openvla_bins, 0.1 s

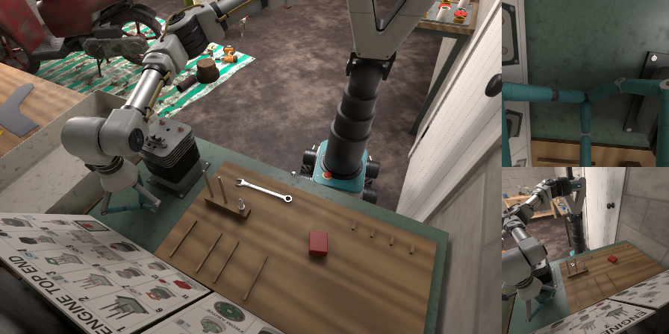R -297 122 772, 7 62 78, 78 -52 34, 7, tips 0 -8 166, 9 5 167, -9 5 167. Base. Camera 662, -7 -62 -78

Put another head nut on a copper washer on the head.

128 127 127 128 128 128 0 128 128 128 128 128 128 128 128 128 128 128 128
